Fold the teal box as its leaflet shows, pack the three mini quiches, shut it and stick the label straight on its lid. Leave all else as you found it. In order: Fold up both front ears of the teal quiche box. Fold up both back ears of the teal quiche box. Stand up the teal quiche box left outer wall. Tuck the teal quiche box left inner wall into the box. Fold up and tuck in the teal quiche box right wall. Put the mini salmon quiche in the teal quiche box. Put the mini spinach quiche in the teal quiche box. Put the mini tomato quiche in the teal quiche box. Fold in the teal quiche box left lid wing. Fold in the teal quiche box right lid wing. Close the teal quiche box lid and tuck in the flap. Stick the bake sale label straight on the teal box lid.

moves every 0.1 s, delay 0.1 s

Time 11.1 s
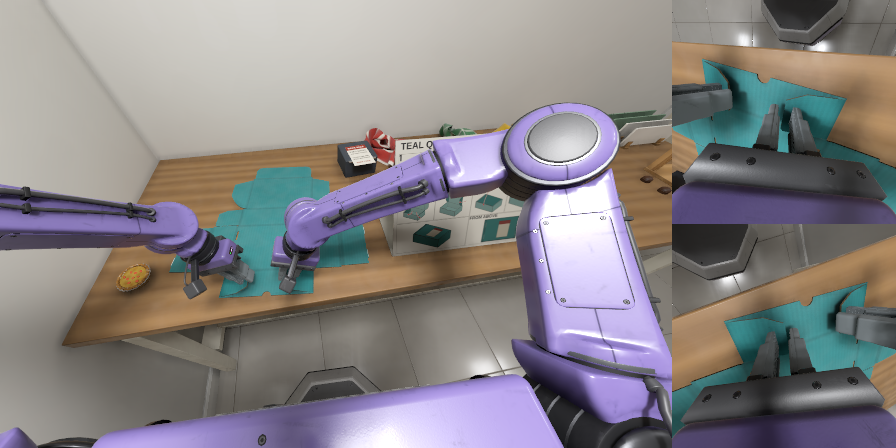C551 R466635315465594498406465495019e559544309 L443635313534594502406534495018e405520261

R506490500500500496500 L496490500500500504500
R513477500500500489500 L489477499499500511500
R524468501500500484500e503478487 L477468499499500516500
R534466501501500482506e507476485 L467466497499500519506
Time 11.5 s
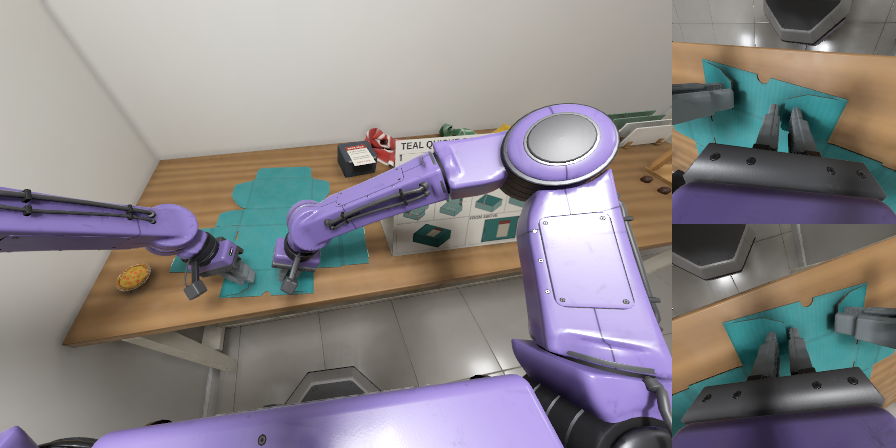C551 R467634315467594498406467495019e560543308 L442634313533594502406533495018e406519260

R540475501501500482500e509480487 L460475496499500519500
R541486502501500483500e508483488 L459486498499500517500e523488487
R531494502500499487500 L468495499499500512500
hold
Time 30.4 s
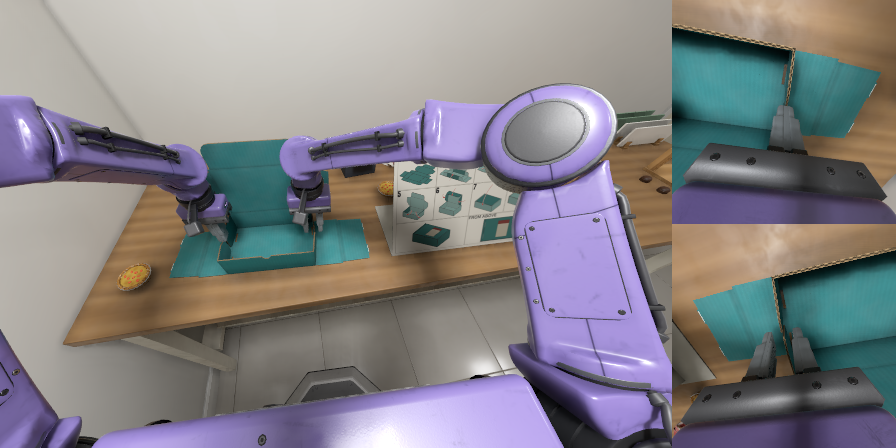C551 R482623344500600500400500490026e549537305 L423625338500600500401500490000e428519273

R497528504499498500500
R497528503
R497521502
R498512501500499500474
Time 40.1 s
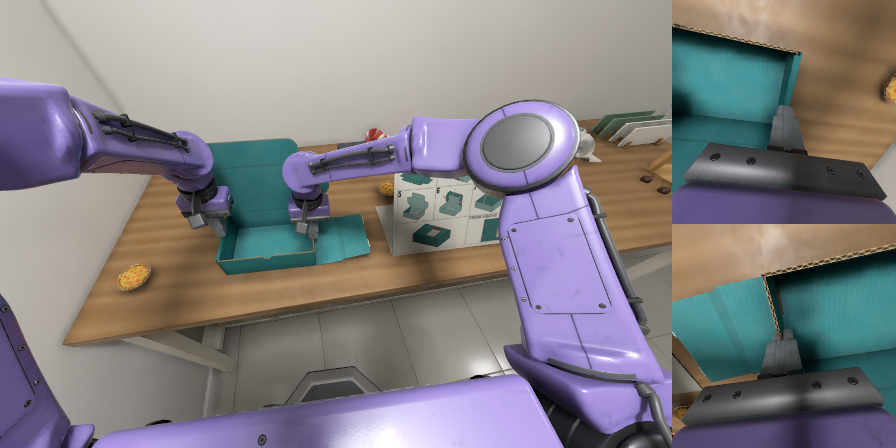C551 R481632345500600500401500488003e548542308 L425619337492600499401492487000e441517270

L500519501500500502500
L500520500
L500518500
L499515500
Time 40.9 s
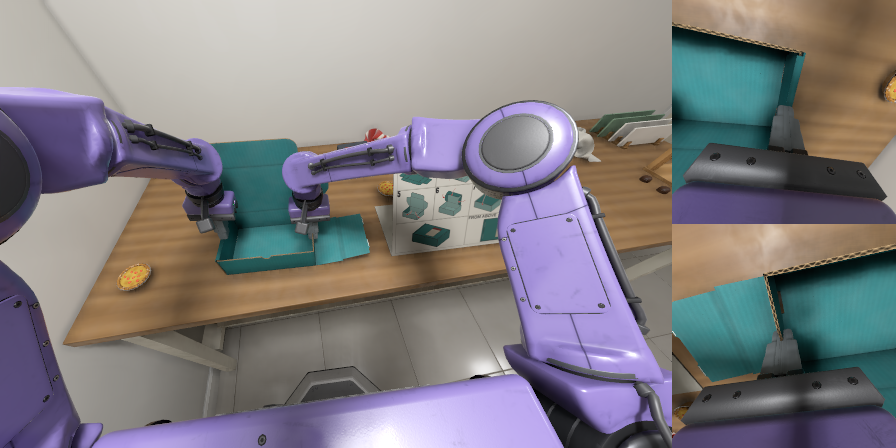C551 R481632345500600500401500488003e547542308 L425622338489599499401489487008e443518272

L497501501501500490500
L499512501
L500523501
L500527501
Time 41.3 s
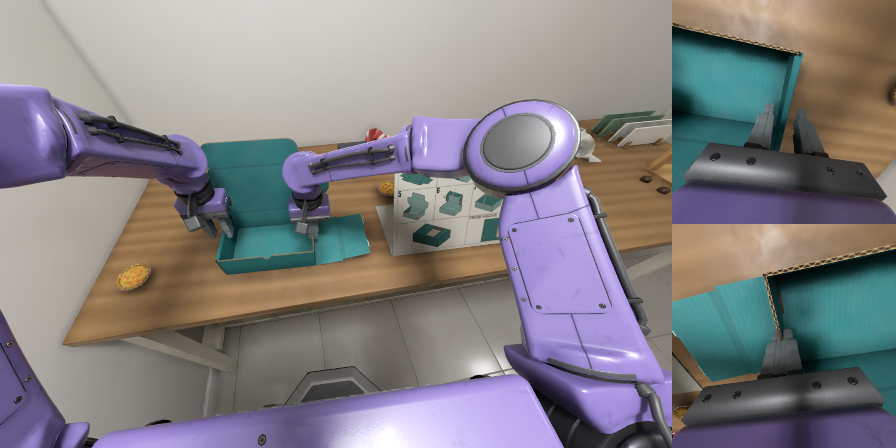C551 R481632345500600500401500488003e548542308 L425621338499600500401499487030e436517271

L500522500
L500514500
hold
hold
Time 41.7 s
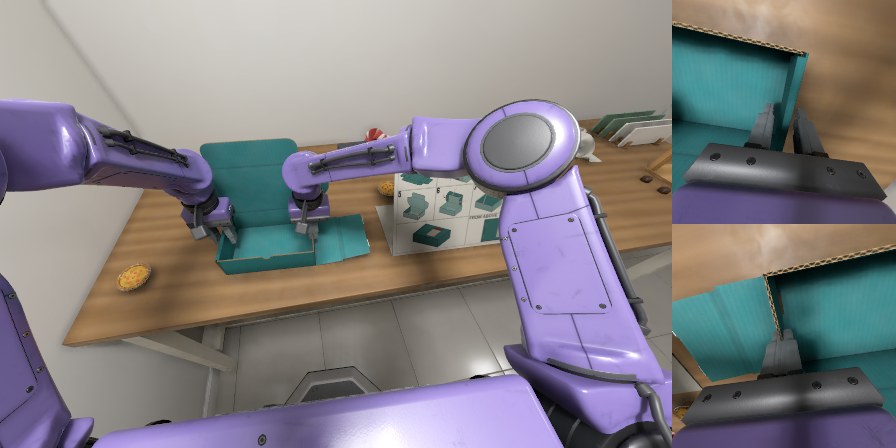C551 R481632345500600500401500488003e548542307 L425628337500600500401500487030e435520274

hold
L500501501500500500470
hold
hold
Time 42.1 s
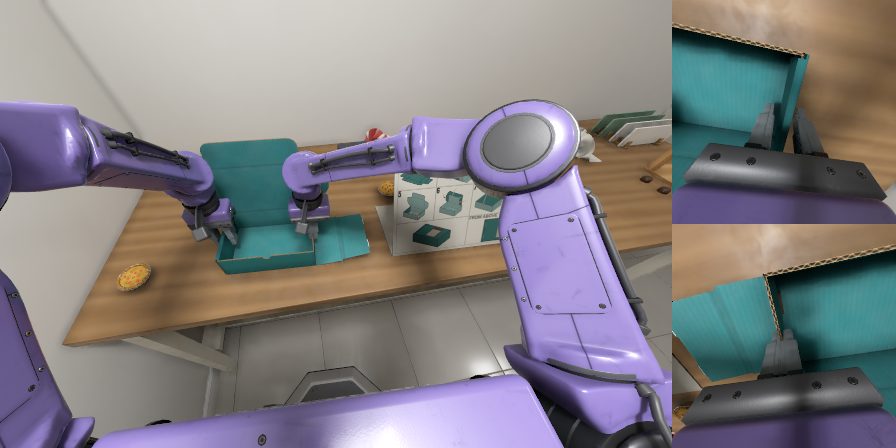C551 R481632345500600500401500488003e548542307 L425629337500600500401500487016e435520274

hold
hold
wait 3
R500502500499500500526 L500500501500500500510
L500500501500500500508
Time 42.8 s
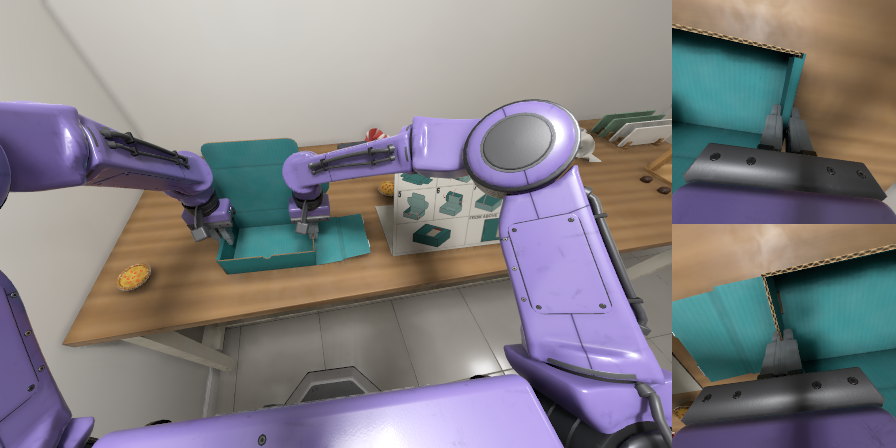C551 R481632345500600500401500488003e548542307 L425629337500600500401500487012e435520275

hold
hold
R500491500
R501476501500499500500 L500498501
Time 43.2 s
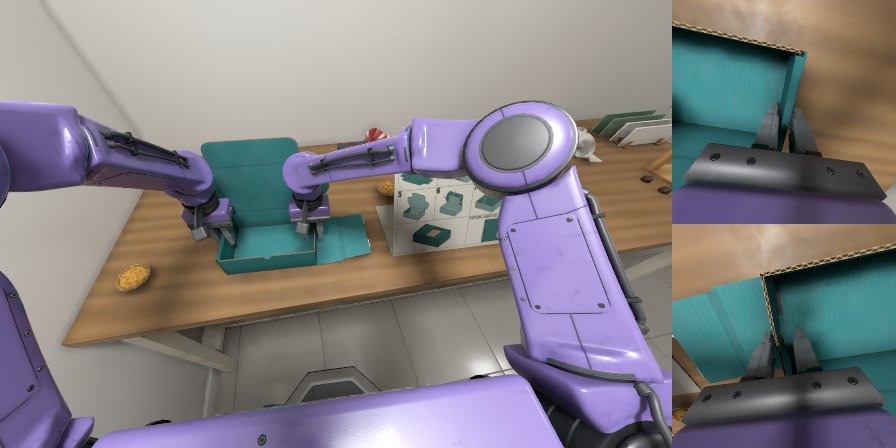C551 R481632345500600499401500488029e548542307 L425629337500600500401500487020e435520274

R502461502 L500497502
R503452502
R503457501
R503471500
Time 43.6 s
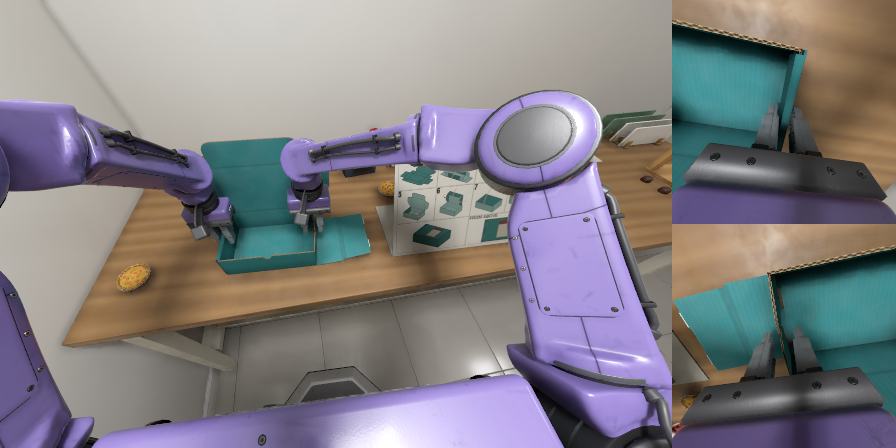C551 R482623345500600500401499488029e549538305 L425628338500600500401500487020e435520274

hold
hold
L500500500500501500480
R500500500
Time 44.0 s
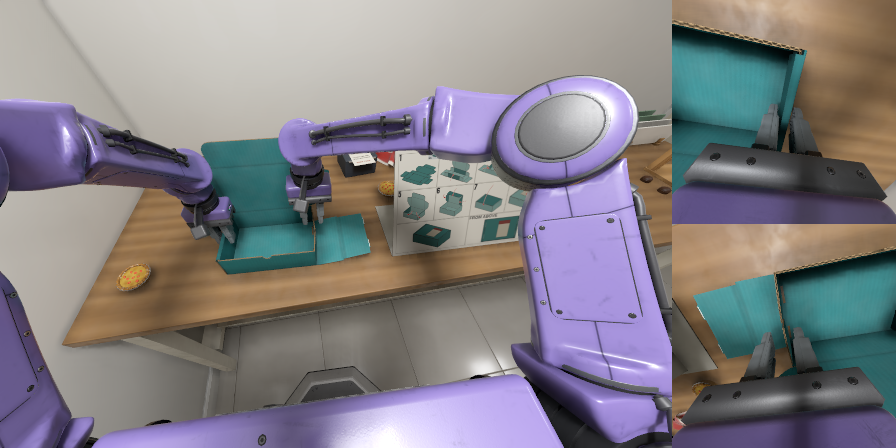C551 R482616345500600499401500487029e550535303 L425628338500600500401500487020e435520274

Re501503502
hold
hold
hold
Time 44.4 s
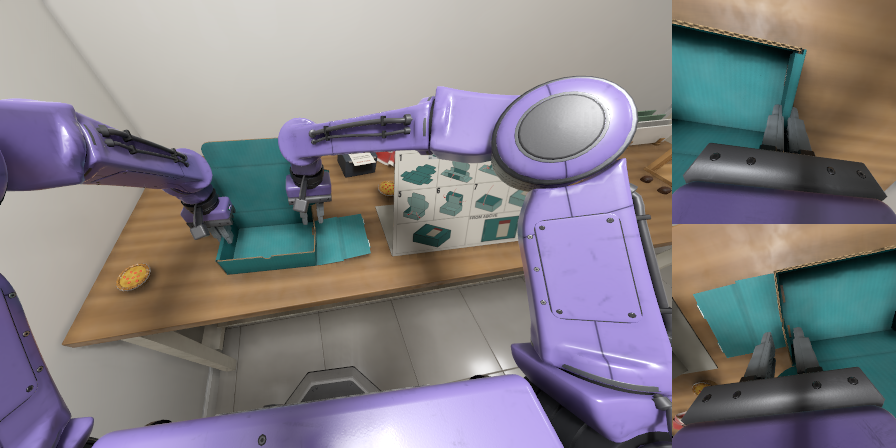C551 R482616345500600499401500487029e551536304 L425628338500600500401500488009e435520274

R492500499 L493500499
R478500497 L479500497
R465500496 L465500495
R455500495 L455500494
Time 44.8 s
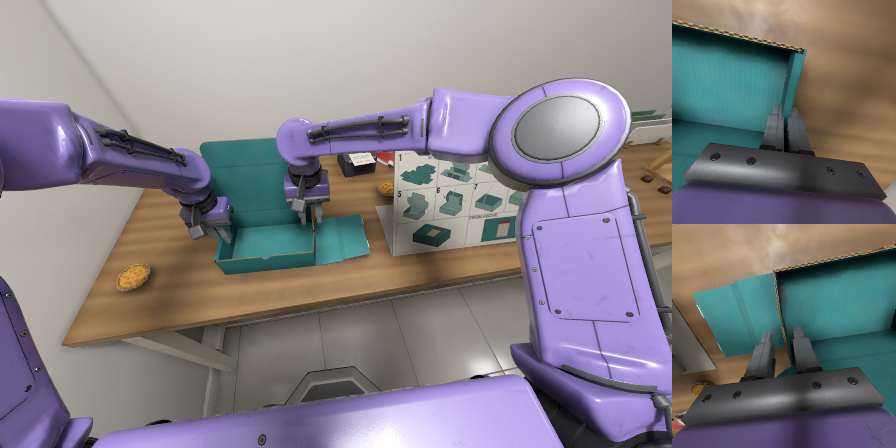C551 R480616345500600499401500487029e549536304 L423628338500600500401500488009e433519274

R459500495 L459501495
R472500496 L472500497
hold
hold
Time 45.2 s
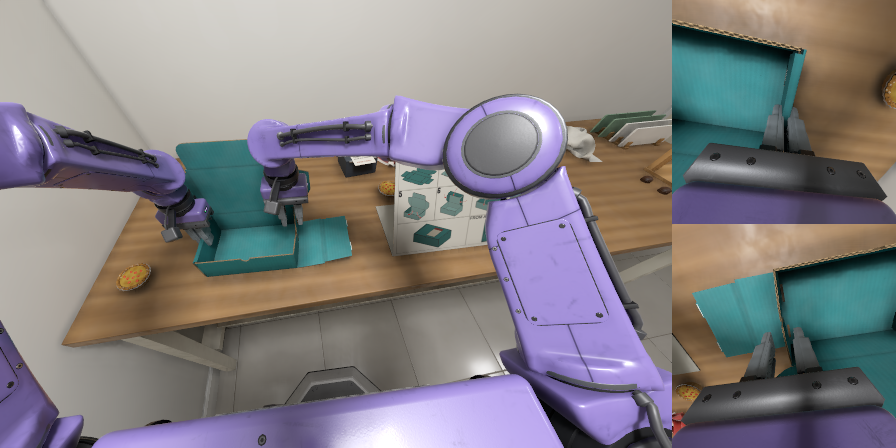C551 R469616344500600499401500487029e539539303 L411628336500600500401500488009e428520273

hold
hold
hold
hold
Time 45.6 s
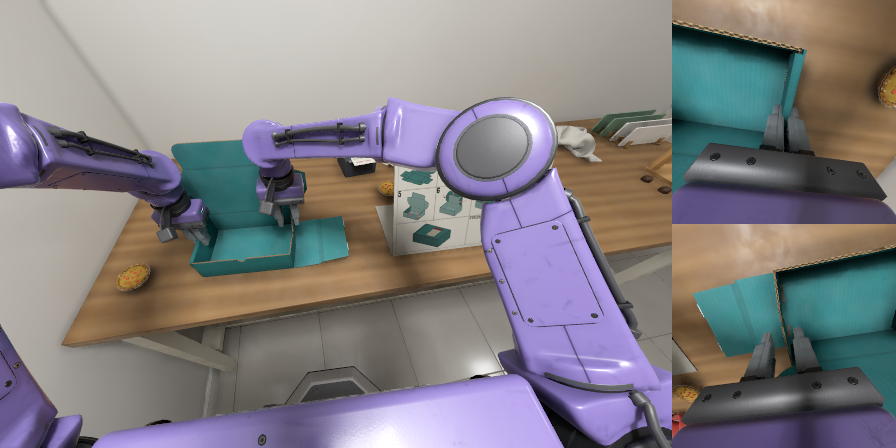C551 R467616343500600499401500487029e537539303 L410628336500600500401500488009e426520273

hold
R502499498e503500502
hold
hold
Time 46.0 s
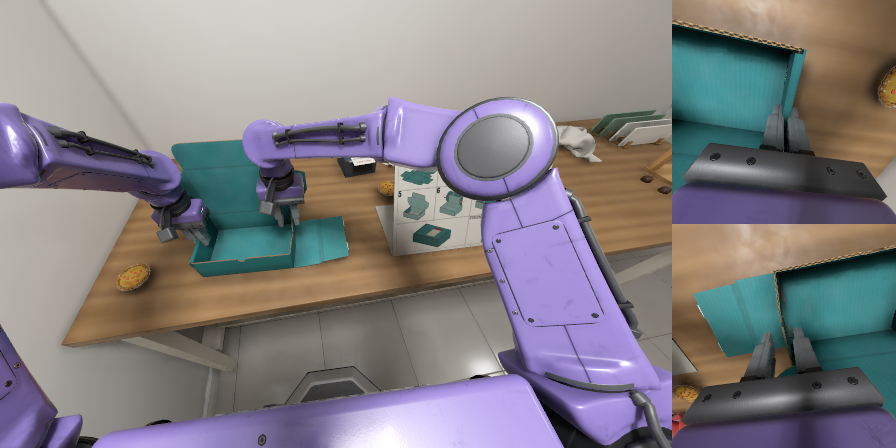C551 R467616343500600499401500487029e538539303 L410628336500600500401500488009e427520273

hold
hold
R506490499501500502500
R512479500502501506490
R524471502504502514500
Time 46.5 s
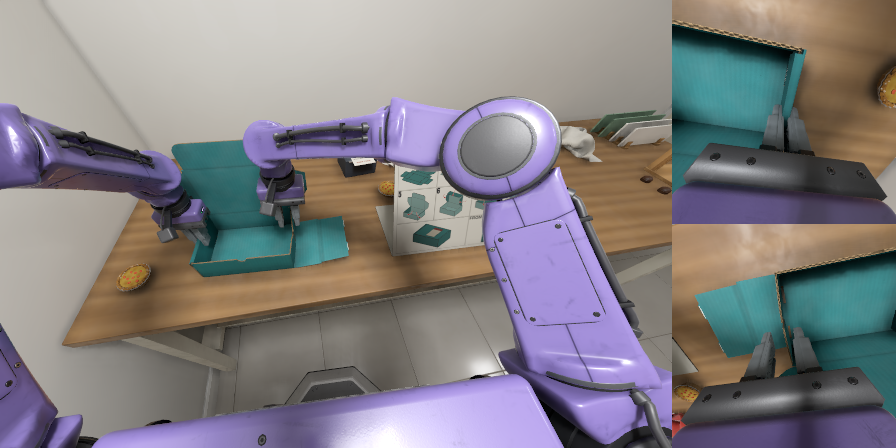C551 R468615343500600499401499487029e539539303 L410628336500600500401500488009e427520273

R535468503506504522490e578476492 L500500499500499499500
R544467504508504529500e599482488 L498500499501500495500
R549466504509505532493e608492482 L496500499502500488500
R550466504510504534500e609505477 L491501499503500479500
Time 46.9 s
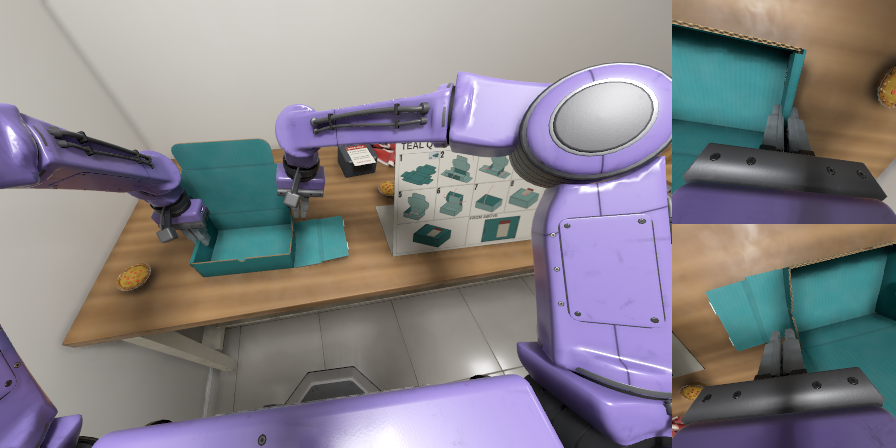C551 R477607344481598505402482490007e558532301 L410628336501600500401501488009e426520273

R548468504509504533500e603517472 L487502499504500470500
R543471503508504529500e588525472 L484503498504500465500
R537477503506503523500e569527475 L484504498504499465500
R519489501504502514500e540519485 L488504499503499474500
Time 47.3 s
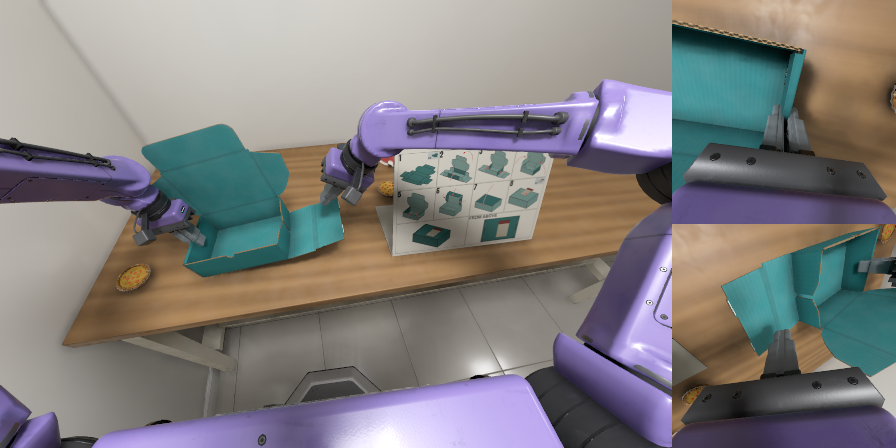C551 R492597346449585516414450491000e590535294 L407628336527596503404527489009e406524270

R501502500
R482514498 L497501500
R471520497 L499501500500500498500
R471515497
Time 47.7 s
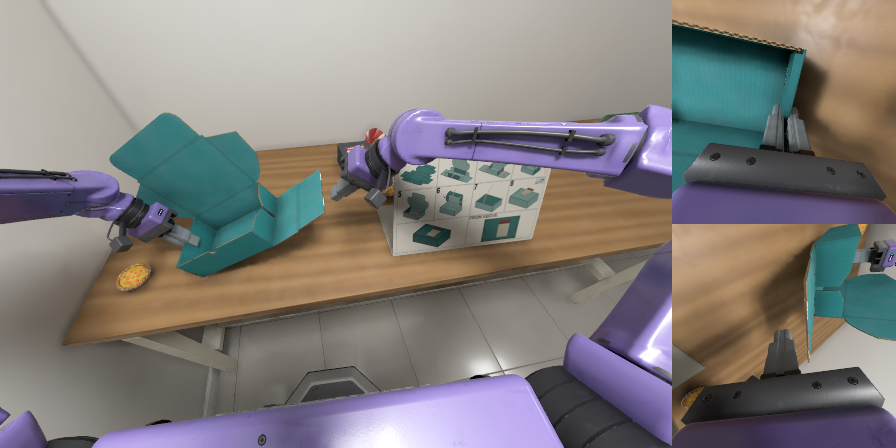C551 R495595346440577520420440490000e599539291 L404629335548588506413548489009e393531267

R476506497500500501500 L500500500
R483498498500500502500 L501500500500500502500
R489496499500500504510 L502499500499500505500
R493498499499500506500 L503499500499500508500
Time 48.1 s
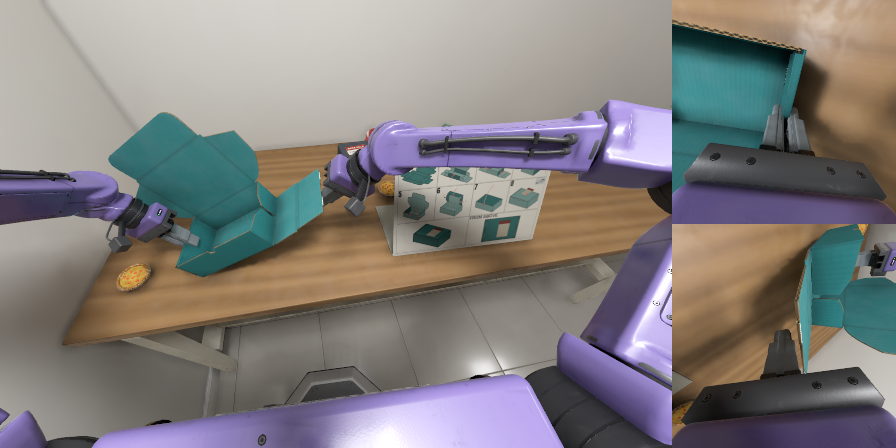C551 R487598345439577520421440490000e592536294 L404629335548587506413549489009e393531266

R495503499499500507509 L505498500499500511500
R496512499499500507500 L506498501498500514500
R495520499499500507511 L508498501498500517500
R493529499498499507500e502520513 L509498501498500520500
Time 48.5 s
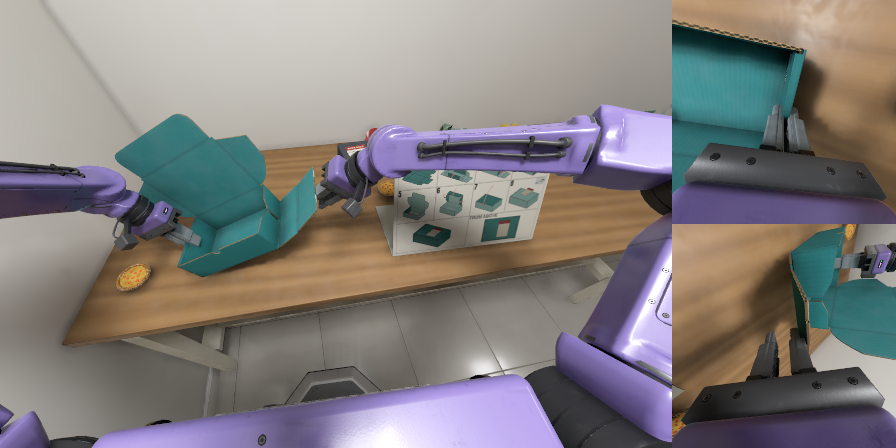C551 R485598345434573519425435491020e593538295 L405629335539592505409540489009e399528268

R490535499497498507510e500525517 L510498501498500522500
R485538499496497505500e494526521 L510499501498500522500
R480539498496497504505e487524522 L509499501498500521500
R474535497495496503500 L508500501498500517500
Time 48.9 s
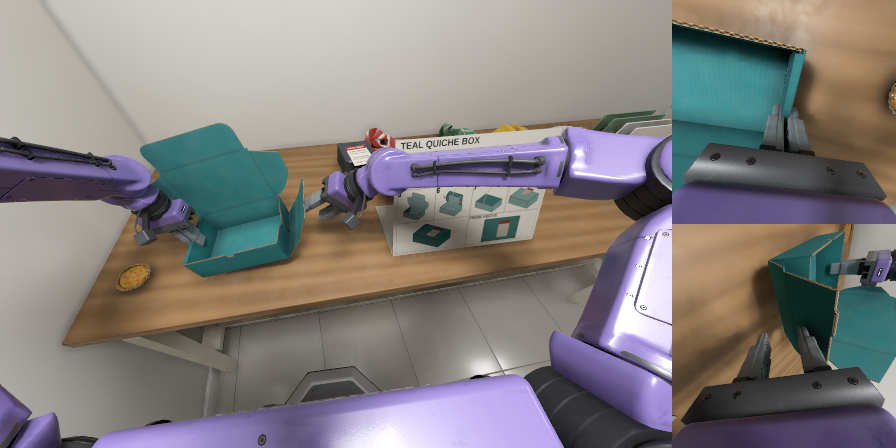C551 R482608344429569516430430491040e593545300 L407628336518598502402518488009e413522271

R468531496494494502500 L506500501498501513500
R465525496494493500500 L504500501499500508500
R466520496494493499500
R475514497 L501500500
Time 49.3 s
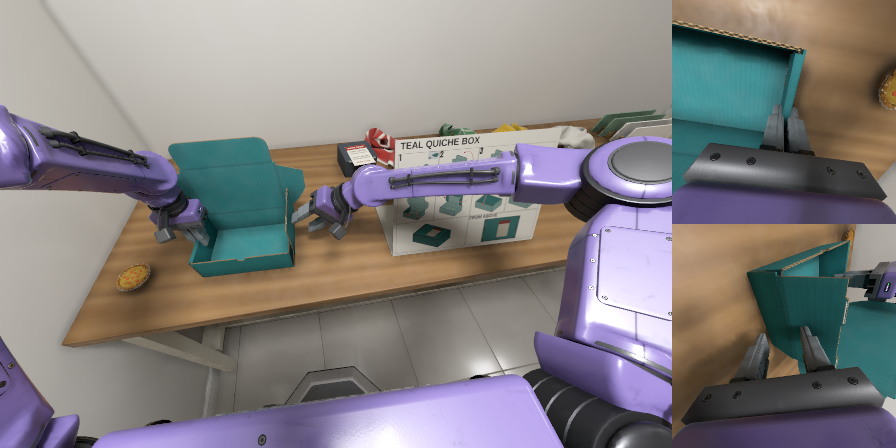C551 R474618343427568508432427492045e586552307 L409628336501600500401501487009e426520273

R485508498497497499500
hold
hold
hold
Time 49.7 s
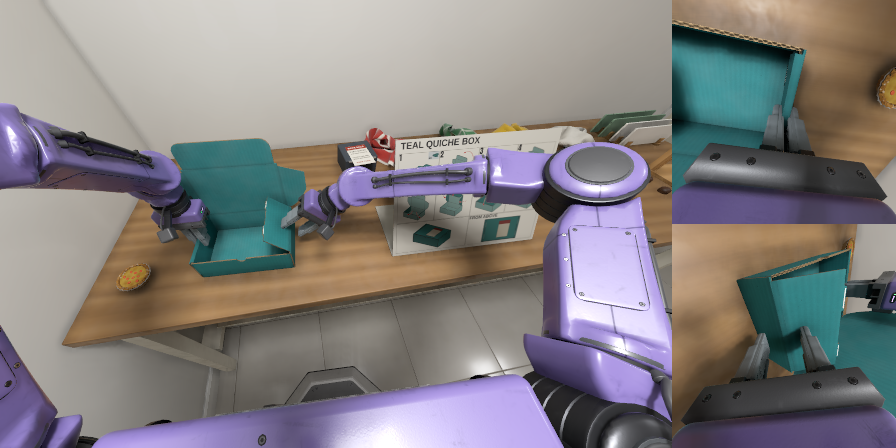C551 R468621343427569502432428492045e581556311 L410628336500600500401500487009e427520273

hold
hold
R492507500499498495497
R485512500497495489491
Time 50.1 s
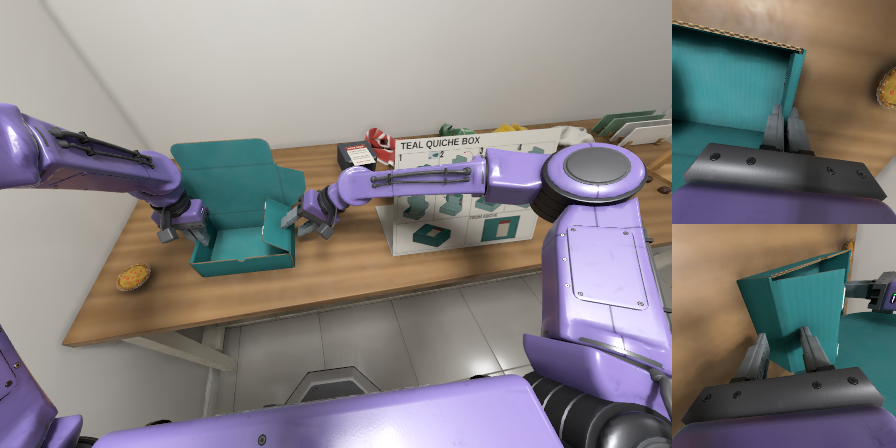C551 R468621343427569502431428492045e581556311 L410628336500600500401500487009e427520273

R484517499496494476500
R489517500496494465492e431477503
R495514500499496459500e424470496
R498513500502498459493e423474491 L502500500500501499500
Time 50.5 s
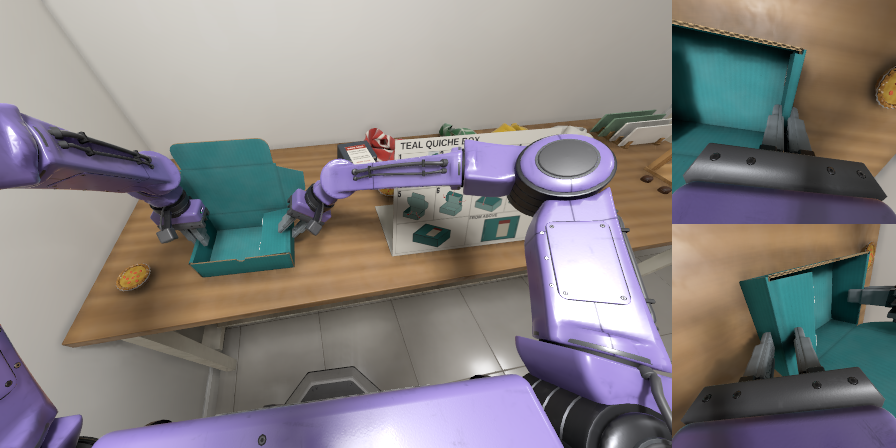C551 R464624343441581495420441490030e569553313 L409628336499600500401499487009e426520273

R500512500504500462500e427480487 L502500501
R501513501505500465513e432490485
R501520501505500469500
R500525501504500473500
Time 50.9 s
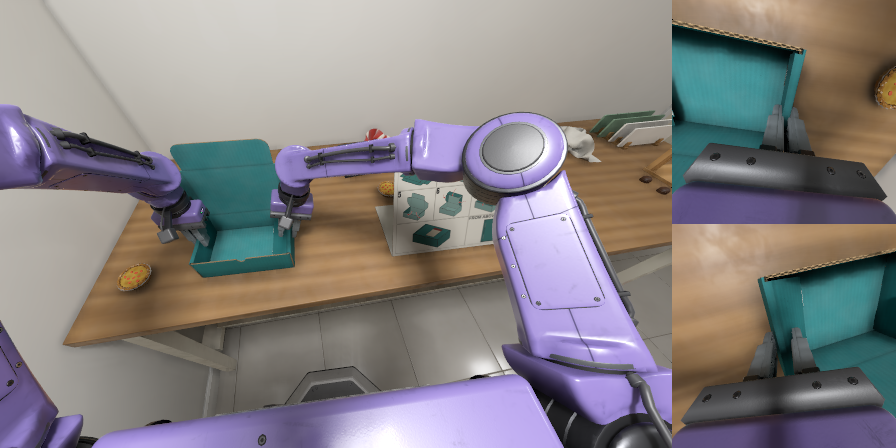C551 R464627343479598496403479487032e547546310 L409628336499600500401499487009e427520274

R502526501503500477500
R504527501503500482500
R506521501502500488500
R507513501502500493490
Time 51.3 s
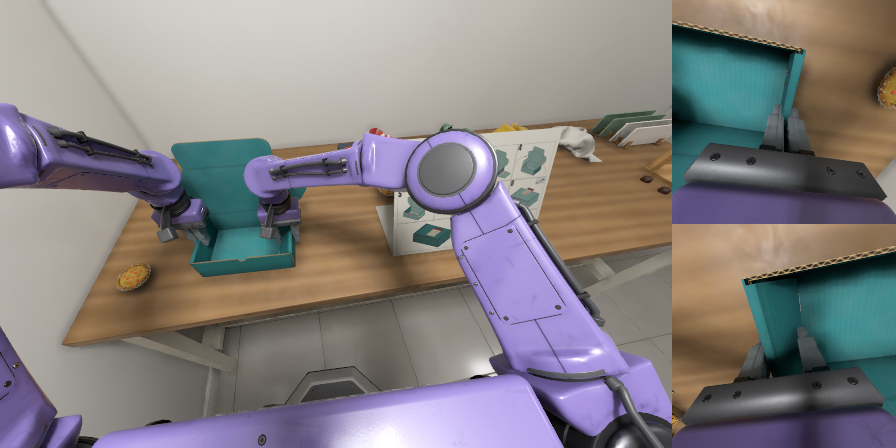C551 R464634343505600499401505487039e531549306 L410628336500600500401500488009e426520273

R508506502
R509503502501500498490
R508502502501501497490
R507502502501500497490
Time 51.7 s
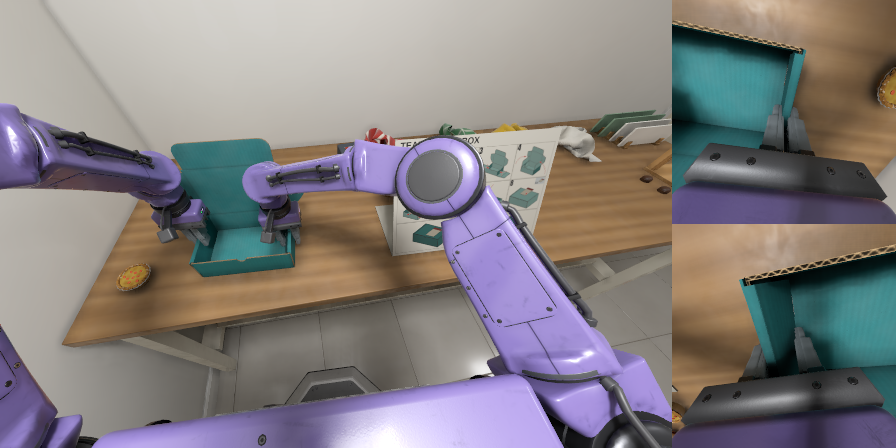C551 R466636343508600500401508487031e530550306 L410628336500600500401500488009e426520274

R506502501501500496490
R505502501501500496490
R504502501501500495490
R503502501501500496490
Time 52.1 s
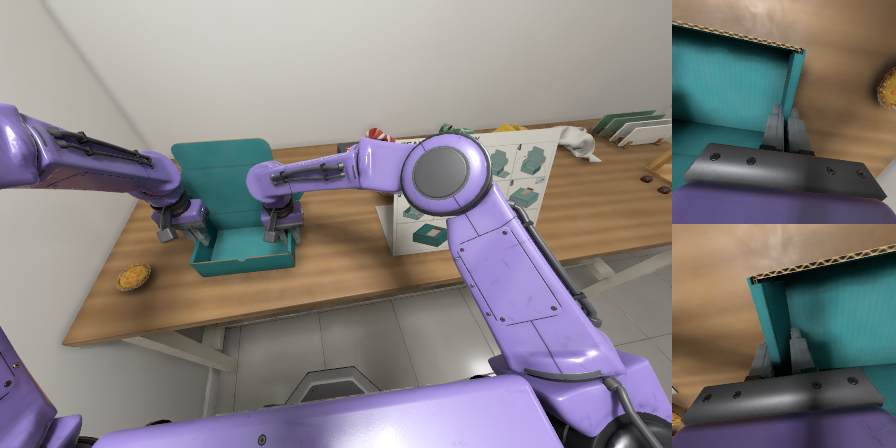C551 R466636343506600500401506487021e531549306 L410628336500600500401500488009e426520273

R500502500500500501492
R497501500500500506495
R497502500499500506500
R498504500
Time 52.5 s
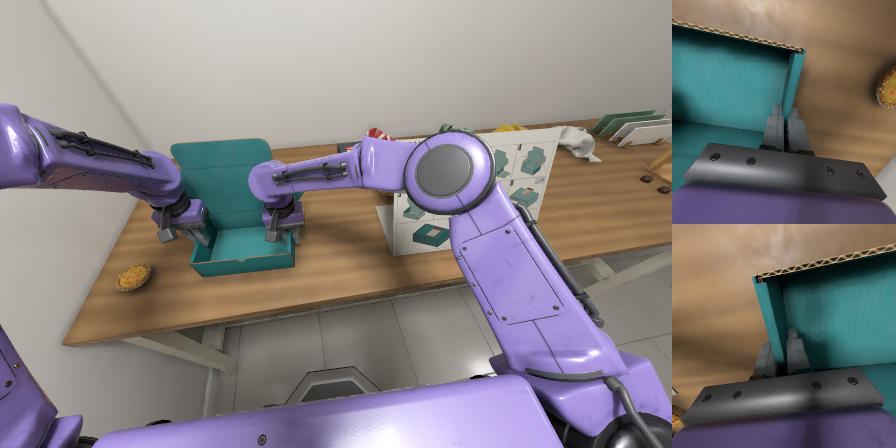C551 R467636343504600500401504487014e533549307 L409628336500600500401500488009e427520274

R499507500500500501500e502505504
R500509500
R500511500
R500511500
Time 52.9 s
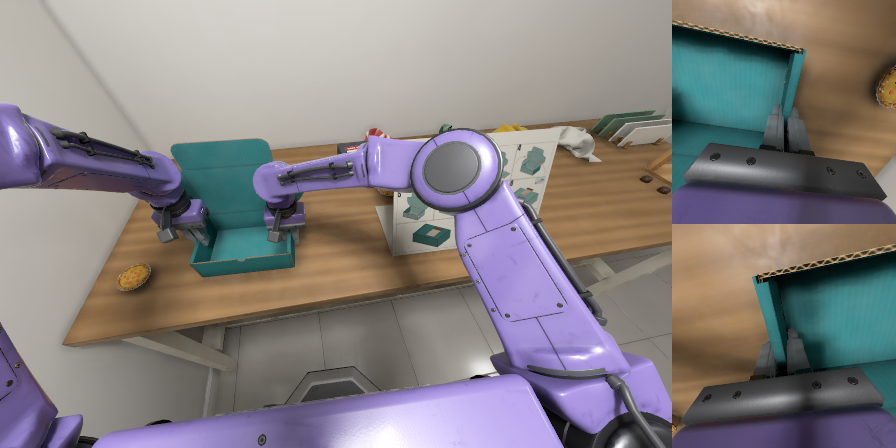C551 R466637343500600500401500487014e535549308 L409628336499600500401499488009e427520274

R500511500
R500508500
R500503500
R500499500
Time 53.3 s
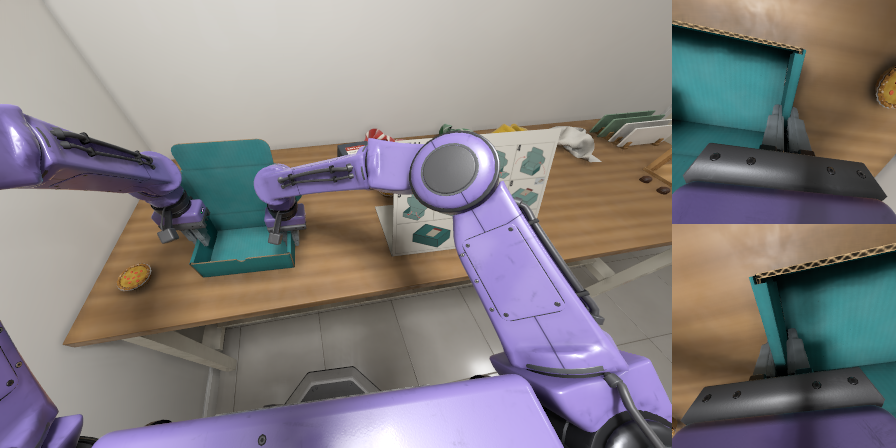C551 R466638343500600500401500487015e535550308 L409628336499600500401499488009e427520274

R500498500
hold
hold
hold
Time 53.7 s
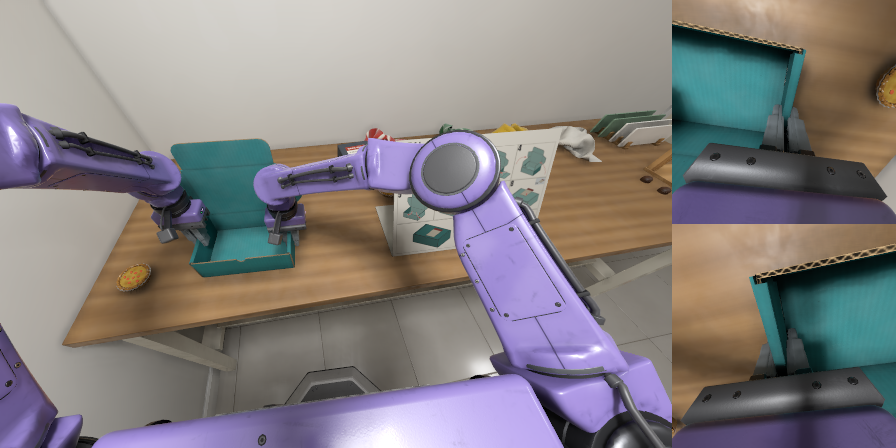C551 R466638343501600500401501487014e535550308 L409628336500600500401500488009e427520273

R499496500500500500516
R498492500500500501500
R499478500
R500464500
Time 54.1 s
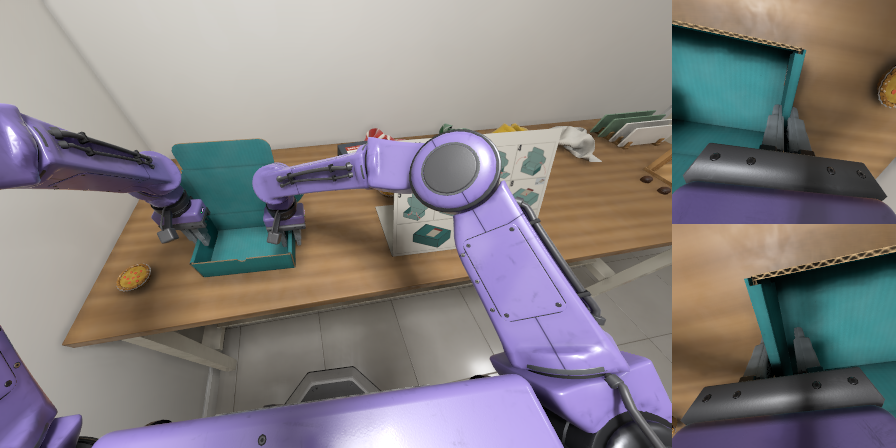C551 R466637343500600500401500487030e535550308 L410628336500600500401500488009e426520273

R501450501e508480492
R501446501500500499500e506480491
R500458501500500496500
R499475500501500492470
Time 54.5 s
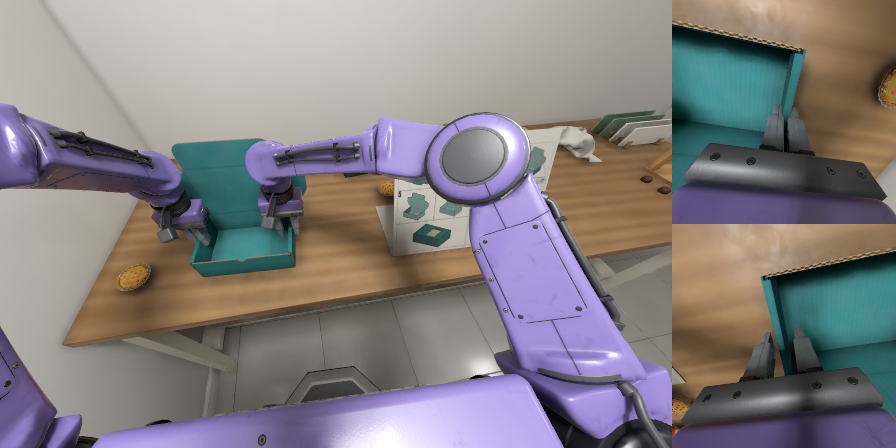C551 R466623343500600500401500487030e537544306 L410628336500600500401500488009e426520273

R499492499501500490500
R499501499501500490500
R499509500501500493500
R500515500
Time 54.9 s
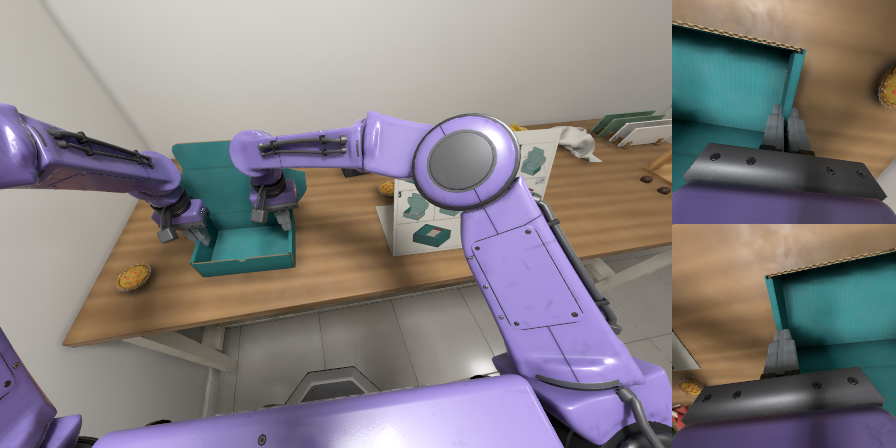C551 R466619343510600501401510487000e532543303 L410628336500600500401500488009e426520273

R500519500
R500519500500500499500
R501518500
R501514500499500500500
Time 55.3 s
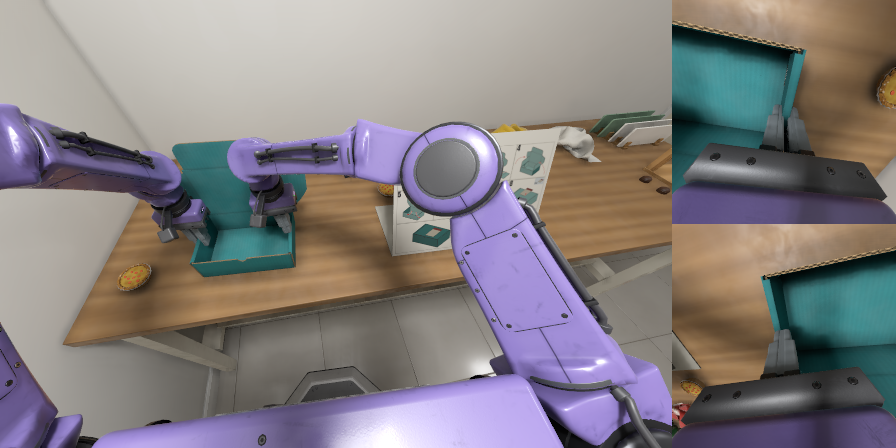C551 R465622343512599502402512487000e529545304 L410628337500600500401500488009e426520274

R501504500499500502500
R501493500498500504500
R502483500498500508500e521490503
R503477503498499511500 L502500502500499500500
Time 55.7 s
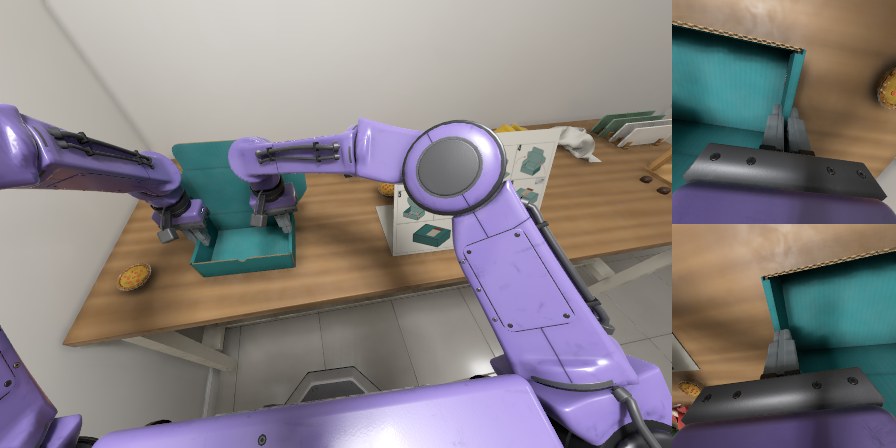C551 R466622343510599501401510487000e530544303 L410628336500600500401500488009e426520274

R506478513499496510500 L510500510500494500500
R509487526499492507500 L519500520500488500500
R513495540499489503500 L526500529500483500500
R516500550499488501500 L529500532500482500500
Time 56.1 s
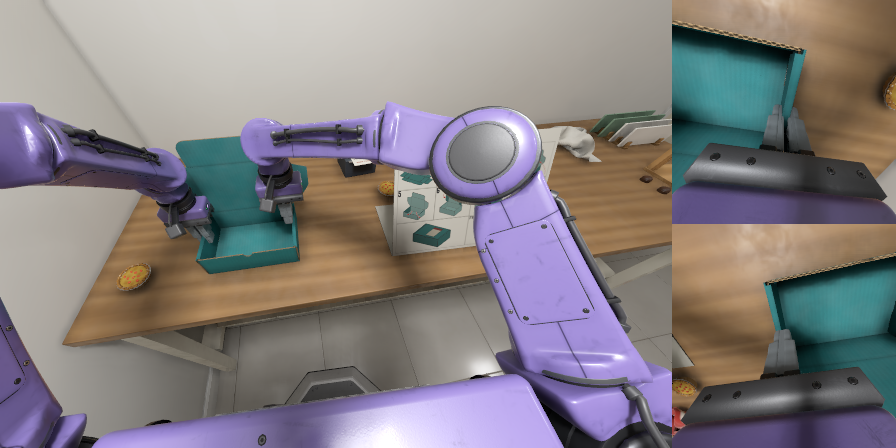C551 R467616347501600500402501483000e537542305 L413628340500600500402500481009e428521275

R516501552500487500500 L522501524500487500500
R515500546500487500500 L514500513500492500523
R510500532 L506500505
hold
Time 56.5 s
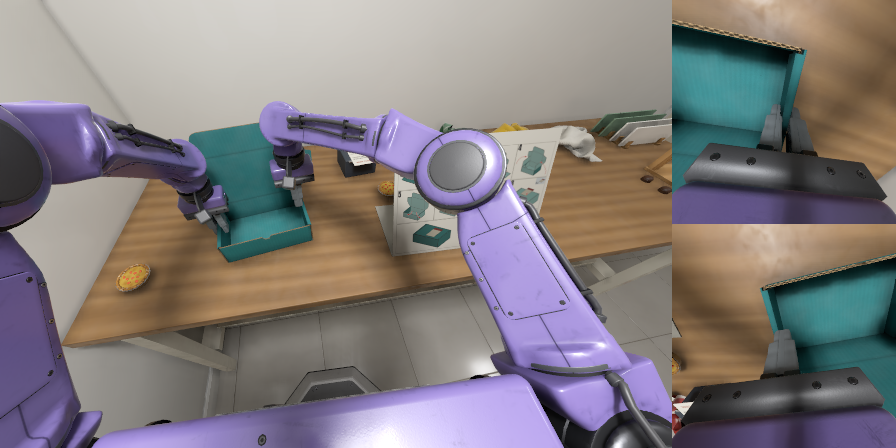C551 R472616362500600499405500470000e536550308 L419628346500600500405500468028e433524279

R502500507501498500500
hold
hold
hold
